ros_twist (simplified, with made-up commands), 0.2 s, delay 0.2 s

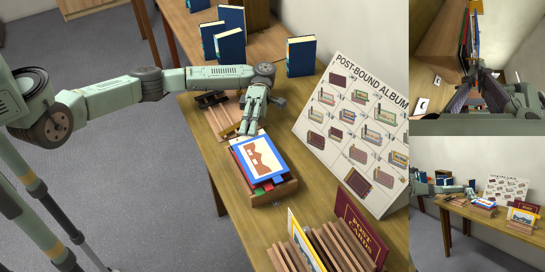R 671 -174 77, -75 -66 0, 0 0 100, 2. Camera 281 -781 817, 28 65 -71, 84 -53 -15

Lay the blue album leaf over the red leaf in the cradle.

twist: {linear: {x: 0.004, y: 0.027, z: 0.006}, angular: {x: 0.00, y: 0.00, z: 0.00}}
gripper: {position: 0.016}
